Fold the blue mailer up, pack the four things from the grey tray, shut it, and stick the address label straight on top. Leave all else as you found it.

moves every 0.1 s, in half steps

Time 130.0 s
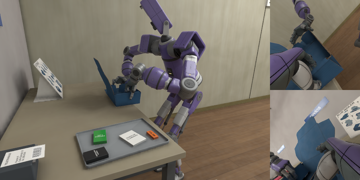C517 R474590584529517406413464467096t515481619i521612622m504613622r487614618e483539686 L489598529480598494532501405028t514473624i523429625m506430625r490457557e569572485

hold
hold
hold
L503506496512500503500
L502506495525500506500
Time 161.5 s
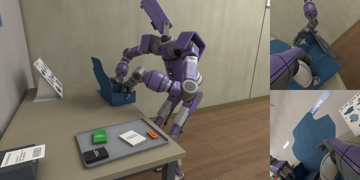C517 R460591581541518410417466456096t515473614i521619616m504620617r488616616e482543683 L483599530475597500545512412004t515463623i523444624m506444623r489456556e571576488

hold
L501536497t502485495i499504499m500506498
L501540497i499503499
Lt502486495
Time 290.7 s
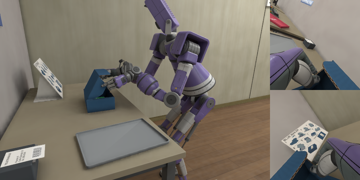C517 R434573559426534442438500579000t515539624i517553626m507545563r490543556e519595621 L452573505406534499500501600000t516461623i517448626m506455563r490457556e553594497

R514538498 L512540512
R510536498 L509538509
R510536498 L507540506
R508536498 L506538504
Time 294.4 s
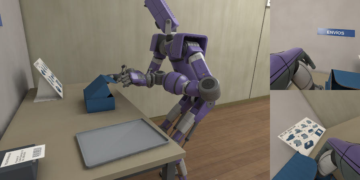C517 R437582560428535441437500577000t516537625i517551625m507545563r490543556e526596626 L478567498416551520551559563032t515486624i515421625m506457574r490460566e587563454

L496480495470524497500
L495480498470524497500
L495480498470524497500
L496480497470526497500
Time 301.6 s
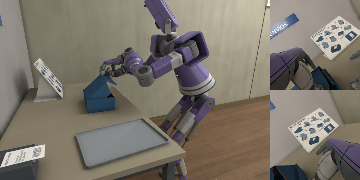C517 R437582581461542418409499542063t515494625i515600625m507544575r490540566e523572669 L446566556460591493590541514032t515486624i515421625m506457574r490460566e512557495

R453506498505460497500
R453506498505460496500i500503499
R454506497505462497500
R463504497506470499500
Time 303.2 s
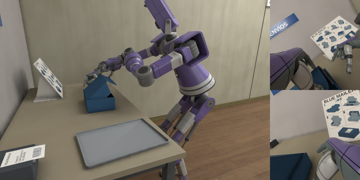C517 R416589571527560425407497464071t515488623i515605624m507544575r490540566e490552652 L446566556460591493590541514032t515486624i515421625m506457574r490460566e512557495

R472514469514464507500
R472514469515464504500
R476516469515466504500
R486516465511472504500
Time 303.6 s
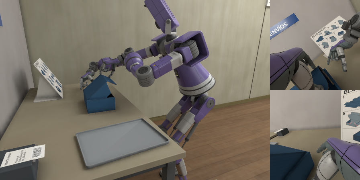C517 R411592565542568440419499442071t515488623i515605624m507544575r490540566e480550630 L446566556460591493590541514032t515486624i515421625m506457574r490460566e512557495

R496518460508480503500
R510518455505490502500 Li500500501
R521518455 Lt501500501
R517514470
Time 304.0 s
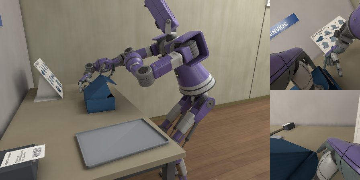C517 R413595557547570447425500434071t515488623i515605624m507544575r490540566e477549617 L446566556460591493590541514032t515486624i515421626m506457574r490460566e512557495

hold
R499502498
hold
R500500500 Lt500500499i500500499
hold
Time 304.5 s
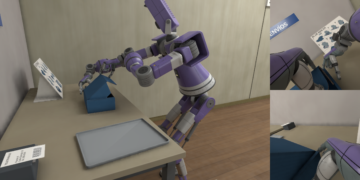C517 R414596554547570446425500434071t515488623i515605624m507544575r490540566e478550618 L446566556460591493590541514032t516486624i515421625m506457574r490460566e512557495

hold
hold
Lt499500500
hold
hold
hold
Li500501501
hold
Lt500500501
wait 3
Lt500500499i500501499
hold
hold
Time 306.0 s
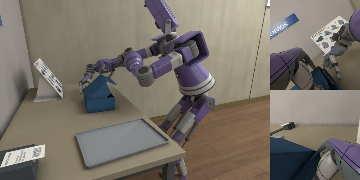C517 R414596554547570446425500434071t515488623i515605624m507544575r490540566e478550618 L446566556460591493590541514032t515486624i515421625m506457574r490460566e512557495

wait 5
Lt500500501i500500501
R502500499
R506500493
R511502490 L497504499
R516500492 L486514498
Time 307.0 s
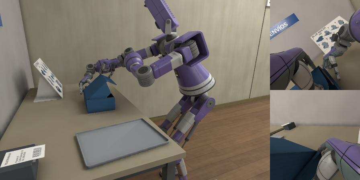C517 R415596553547570446425500434071t515488623i515605624m507544575r490540566e478551620 L446566556460591493590541514032t515486625i515421626m506457574r490460566e512557495

R516500497500502500500 L475524494501500497500i500500499
R510500498 L467530491
L465528488501502497500t500499499
Ri501498501 L463522487i501502500
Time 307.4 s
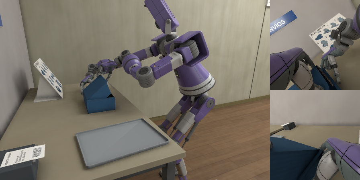C517 R417596553546570446424500435072t515488623i514607623m507544575r490540566e479552624 L440571555461592494591539514035t515488625i515420625m506457574r490460566e513558495

L467518487499500503500t501493499i501506500m500500499r500500499
Ri502496501 L483522493498498514500t501490500i501507500m500500498r500500497
Ri502493503 L498534496496498524500m500499499e518524487
Ri502493503 L510544498495500531500i500504500m500499500r500500497
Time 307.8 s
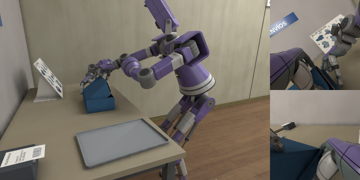C517 R417596553546570446424500435074t515488623i514610622m507544575r490540566e479552624 L437574554454588493587547513032t514488625i516426625m507457567r490460563e514560494

Ri502492503 L515544499494500534500t502490499m500499500r500500497
Ri502490504 L518546500495500536500t502492499i499500500
Ri502490504 L516542501496500533500t502494499i500498500r500499498
Ri502491503 L509526500499500521500t502495500i500497500m500500502r500499500
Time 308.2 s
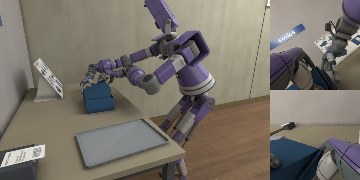C517 R417596552546570446424500435073t515488623i515608623m507544575r490540566e479552624 L440581554434575489574567510031t514487624i515427625m507456566r490459560e521569492

Ri501490503 L502512499500500509500t501496500i500497500m500501503r500499501
Lt501498500i499495500m500500506r500501506
hold
Lt502496500m499500507
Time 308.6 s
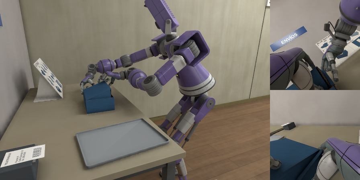C517 R417596552546570446424500435071t515488623i515605624m507544575r490540566e479552624 L440582554432572489571569510034t514488624i515421625m507456567r490460565e522570492

Li500499500m499500507
Ri502492502 Lt502495500m499500507
Ri502491503 Lm500499508
Ri502489503 Lt502494500m500499509
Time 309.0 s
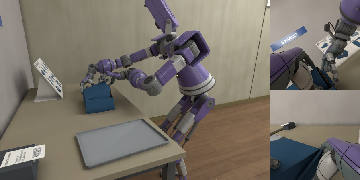C517 R417596553546570446424500435072t515488623i515606623m507544575r490540566e479552624 L441582554431572489571569510034t514488624i515421625m506458570r490460566e522570492

Ri502487504 Lt502494500m500498510
Ri502485504 Lt502494500m500498510
Lt502493500m499497510
Lt502493500m499496509
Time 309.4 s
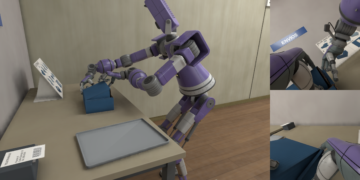C517 R417596553546570446423500436072t515488623i515606623m507544575r490540566e479552624 L441582555431572489571570510033t515487625i515421625m506458574r490460566e522570492

Lt502493500m499496509
hold
Lt502494499m500496508
hold
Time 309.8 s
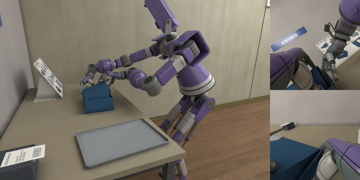C517 R417596553546570446423500436072t515488623i514606623m507544575r490540566e479552624 L441582555431572489571570510032t515486624i515421625m506457575r490460566e522570492

Lm500496507
Ri503485504
Lt502494500
Ri504485504
hold
Lm499497506
Lt502495500
hold
Lm500498506
L495502494503500488500
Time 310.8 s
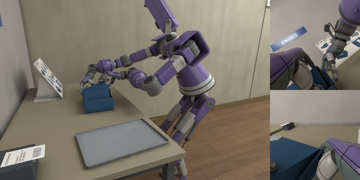C517 R417596553546570446423500436072t515488623i515606623m507544575r490540566e479552624 L441582555432572489571569510032t515485625i515421625m506456574r490460566e522570492

L500500491505500473500e488482493
L504498489508500465500e486476493
L506498490507500463500t501496499
L508498494506500462500t500499499m500498505
